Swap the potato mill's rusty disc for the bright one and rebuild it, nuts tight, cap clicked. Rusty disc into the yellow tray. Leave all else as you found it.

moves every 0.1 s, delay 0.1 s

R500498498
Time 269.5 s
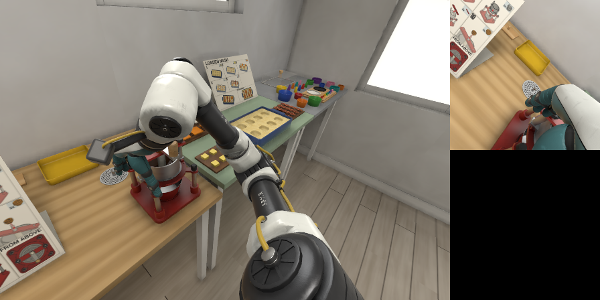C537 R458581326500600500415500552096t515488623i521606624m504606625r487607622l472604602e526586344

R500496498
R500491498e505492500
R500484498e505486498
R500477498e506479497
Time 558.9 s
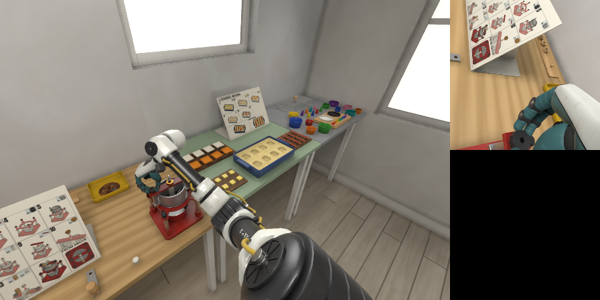C534 R430633382500600500401500516019t515528624i524562625m507564626r490540560l479540554e506615327

R500498499500559500500t502515496i499493498m499490496l500501498
R500498499500558500500r500501498
R500498499500558499500l500501499
R501498499500559499500r500501499
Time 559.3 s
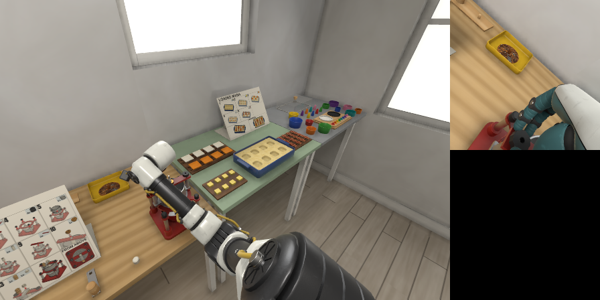C534 R430633382499600499443500582019t516528624i524561625m506563626r490541557l478541551e494623314

R501498498500561498500
R501498498500561498500
R501498498500560498500r499501499
R501498498500560499500
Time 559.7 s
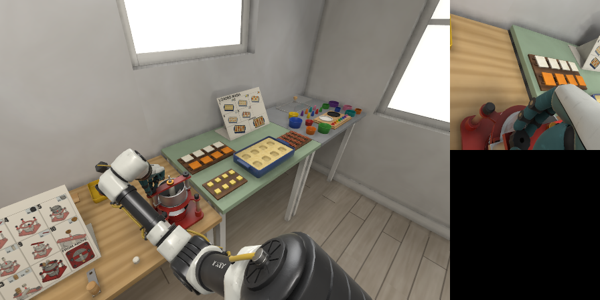C534 R430633383499600500521501598019t516528624i524561625m506563626r490542556l478542551e476617308

R501497498500546499500t500507498i499497499m500496498r500501500
R500497497500523499500t500499500i500501500m500501500r501499500
R501498498500492499500t500498500i500503500m500502500
R501498498500464500500t500496500i500504500m500504500
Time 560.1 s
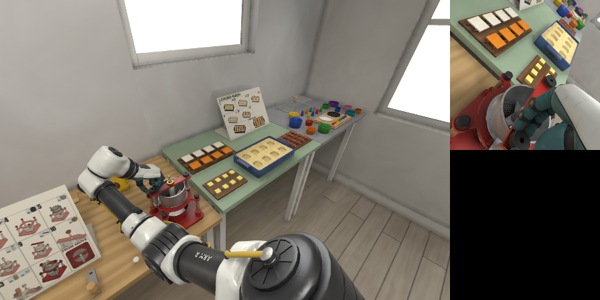C534 R431633382500600500566500575022t516527624i524563626m506565626r490542556l478542551e469611309

R501498498500447500500t500494500i500508500m500507500r500499502l500499502
R501498498500441500500t499496500m500506500r500499506
R500498499500440500500t500499500r500499505l501498506
R499498499500439500500t500501500l500499503
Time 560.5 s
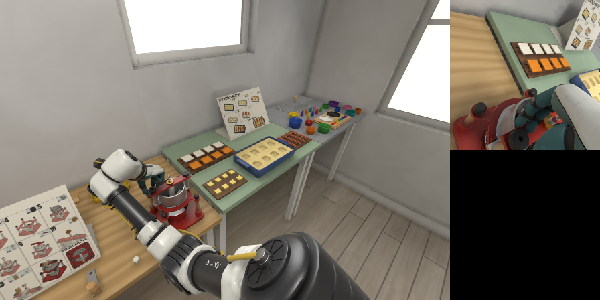C534 R430633382501600500501500600034t515522624i524571626m506571626r491540560l478541553e484622309

R499498499500440501500i499500500m501500499r499500502
R500498498500442501500l501499503
R500498498499442501500r500500502
R500497498499441501500r500500502
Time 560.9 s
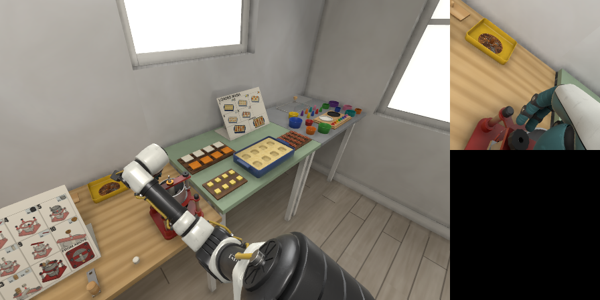C534 R430633382501600501428500569033t516523624i523571626m507571625r490540563l479539557e502620320

R500498498499441501500r500500502l500500502
R500497498499443501500r500500502l500500501
R500497498499445501500t499505500i500495500m500495500
R500497499499446500500r500500501
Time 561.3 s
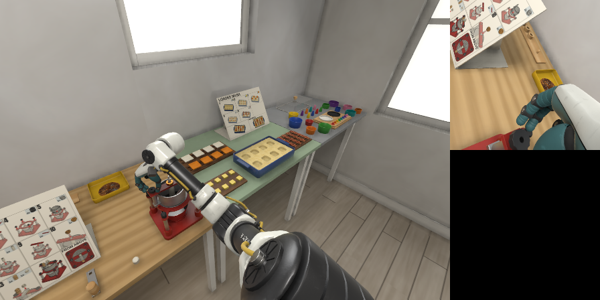C534 R430633382501600501400501496033t516523624i523571626m507571625r490540565l479539560e503610331

R500497498499458500500t500505500i500494500m500495500
R499497498499477501500t500505500i500494500m500495500
Rt500500499i500494500m500495500
Rt500500499m500495500
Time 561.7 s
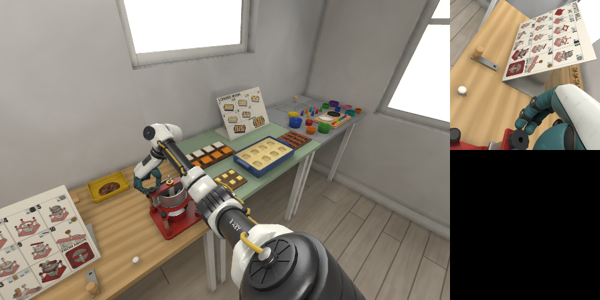C534 R430633382500600500413500451022t515527625i523564626m507564625r490540566l479539560e495603334

Rt500505499i500498499m499500500
Rt500512498i500497499m499498499r500500499l500500499
Rt501517497i499494498m500496498r500500497l501500497
R500498498500503500500t501520495i499491497m500492497
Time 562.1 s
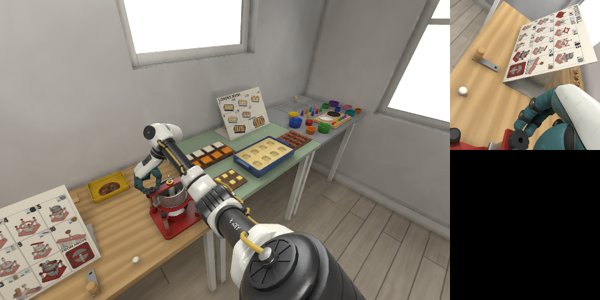C534 R430633382500600500413500451020t515528624i524563626m506563625r490540565l479539559e495603334

R500498498500514500500t503527490i498486495m500488494r500500497l501500497
R500498498500527500500t503528489i497485494m499487494r500500497l500500497
R501498498500535500500t504529489i497484495m499486494
R501498498500537500500r500500497l500501498
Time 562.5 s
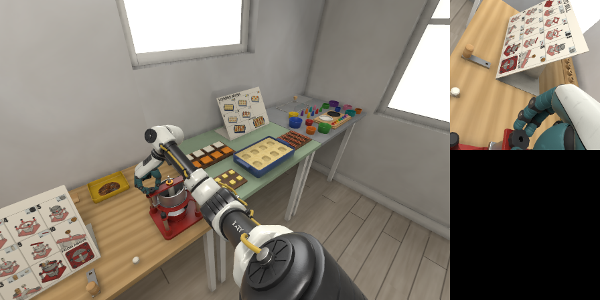C534 R430633382500600500404500474018t515529624i524562625m506563625r490540561l479539555e502608332

R500498498500537500500l500501498
R499498498500537500500r500501497l500501498
R499498498500537500500
R500498499501537500500
